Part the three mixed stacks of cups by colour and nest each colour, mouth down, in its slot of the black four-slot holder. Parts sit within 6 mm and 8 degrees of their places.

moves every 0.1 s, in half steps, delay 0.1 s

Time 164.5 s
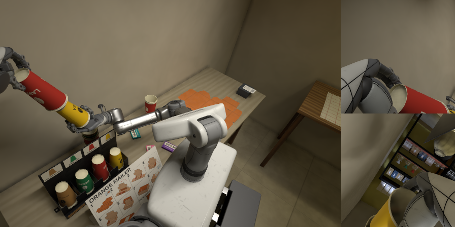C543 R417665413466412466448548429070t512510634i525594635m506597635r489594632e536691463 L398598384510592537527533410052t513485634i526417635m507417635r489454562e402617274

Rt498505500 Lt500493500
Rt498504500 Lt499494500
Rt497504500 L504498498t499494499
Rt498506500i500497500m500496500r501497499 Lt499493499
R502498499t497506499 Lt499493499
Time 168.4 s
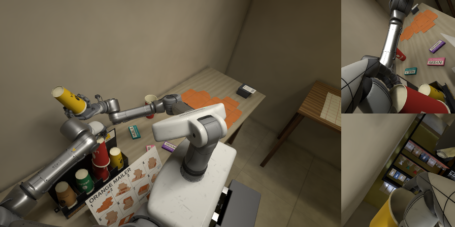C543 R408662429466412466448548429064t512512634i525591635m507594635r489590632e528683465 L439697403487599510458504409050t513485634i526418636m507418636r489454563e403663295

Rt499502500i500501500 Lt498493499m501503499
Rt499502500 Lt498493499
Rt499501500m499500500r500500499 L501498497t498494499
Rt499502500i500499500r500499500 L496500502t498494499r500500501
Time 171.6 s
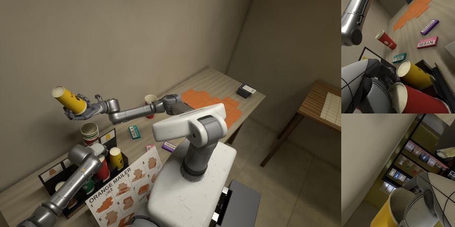C543 R408662429466412466448548429065t512511634i525591635m506594636r488590631e528683465 L434742407486598511458504410062t512492634i527414636m507414636r489455562e414690293

Rt498504500 L501472497t499505500i500493500m500493500r500501502
Rt498503500i500499500r501499500 L501452497t499507500i499489500m500489500r500501505
Rt498503500 L504436494t499504500i499492499r500501506
Rt499502500i499500500 L509428491t500501500r500501506
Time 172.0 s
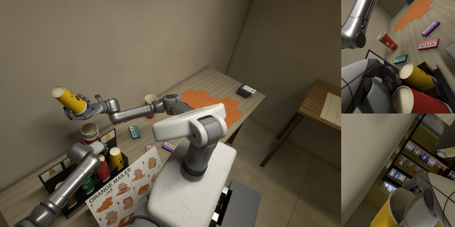C543 R408662429466412466448548429065t512511634i525591635m506594636r489590631e528682465 L434737407486598511458504409074t511497634i526406636m507407636r489455564e412687293

Rt499502500 L510436489t500498500
Rt499502500r500499500 L508448490r500500502
Rt498503500i500499500r500498500 L507472492t500498500r500500501
Rt498504500 L503488497
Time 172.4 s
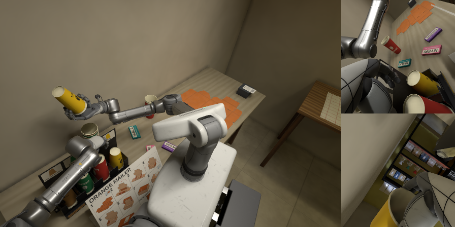C543 R409662429466412466448548429065t512511634i525591635m506594636r489590631e528683465 L436723406486598512458504410078t511497634i526402635m507402636r490456570e409680293

Rt498504500 L501498497
Rt498505500r500497500
Rt498504499 L501498497t500501500i500499500m500499499
Rt498504499 L504486494t499504500i500496500m500495499
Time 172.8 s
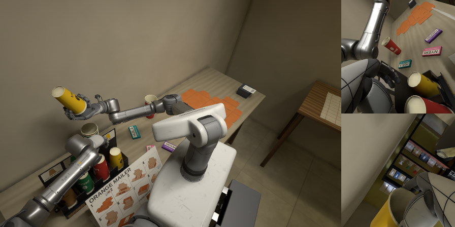C543 R408662429466412466448548429065t512511634i525591635m506594636r489590631e528683465 L436723406486598511458504410078t511496634i526402635m507402636r490456571e409680293

Rt498504500r500498500 L507472492t499508500i500492500m500492500
Rt498504500r500499500 L509446485502498499500t498510500i500493501m500490500
Rt499503500 L508422479503496497500t498510499i500491500m500490500
Rt499503500 L497402470505492491500t499506499e477448473
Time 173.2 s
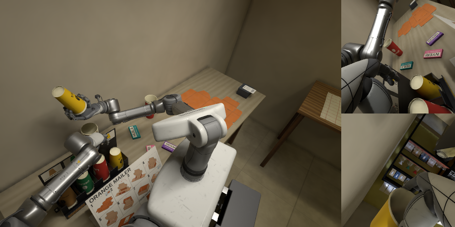C543 R408662429466412466448548429065t512511634i525591635m506594636r489590631e528683465 L437715404486598512459505409097t509506634i526393636m507392635r490456571e408678292

Rt499502500r500499500 L481392463509486487500i500496499
Rt499502500 L460388457513478481500
Rt499503500 L444392451517474475500
Rt498504500r500498500 L437394448518472472500
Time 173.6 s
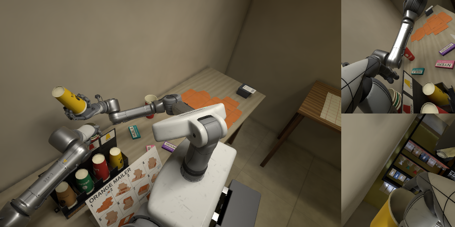C543 R408662429466412466448548429065t512511634i525591635m506594636r489590631e528683465 L430690396497598520474519405104t509510633i526388635m507387635r490456571e403666279

Rt498504500 L435394448520472471500
Rt498504500 L437396449521472473500
R503498497t498504500 L437398449519470474500
R506498489504500498500t498504500 L436396450518470472500
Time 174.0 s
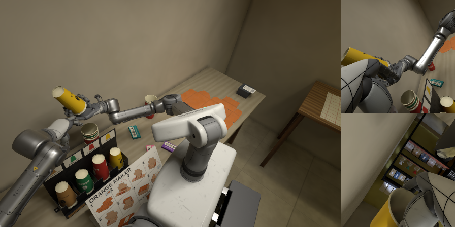C543 R408662429466412466448548429065t512511634i525591635m506594636r489590631e529683465 L417668386511593534499535406104t509510633i526388635m507387635r490456571e403660262

R511498475507500497500t498504499i501499500 L436396450518470472500
R519496454516498493500t498504499 L438398451521472473500
R527496435524496489500t498504500 L443400453519472474500
R531494424527496488500t498503500r500499500e514456522 L458412471516476477500
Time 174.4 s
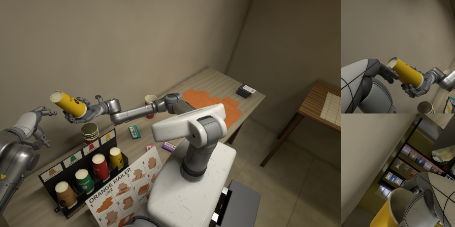C543 R410662422463417459451555433065t512511633i526591635m506594636r489590631e531681466 L405649378519586548523544413104t509510633i526388635m507387635r490456571e404656253

R532496426527496488500t499503500i499500500 L474430492514480483500
R524496443522496490500t499502500 L494454516510486489500
R516498464515496493500t499502500 L511474534504492494500
R508500483509498496500t499502500 L517490536
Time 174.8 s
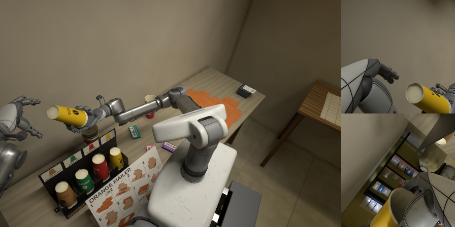C543 R416663407457429444458570443065t512511634i525591635m506594636r488590631e535672471 L401636379522579558539547421104t509510633i526388635m507387635r490456571e403653253

R504498494t498503500r500498500 L515498528
Rt498504500i500499500 L510498513
Rt498504500
Rt498504500r501498500 L505498496502500499500
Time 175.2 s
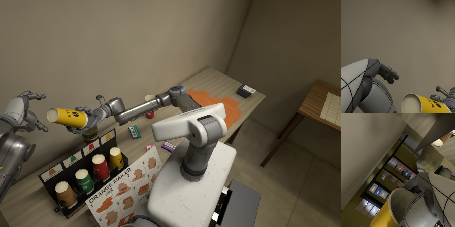C543 R416663406457430443458571444065t512511634i525591635m506594636r488590631e535671471 L403635383522579557540546421104t509510633i526388635m507387635r490456571e402653257

Rt498504500
Rt498504499 L502500499t501496501i500504501m500502500
Rt498505499i500498500 L504506505t501493501i500507501m500505500
Rt498504499 L511514510t502490500i500509500m500508500
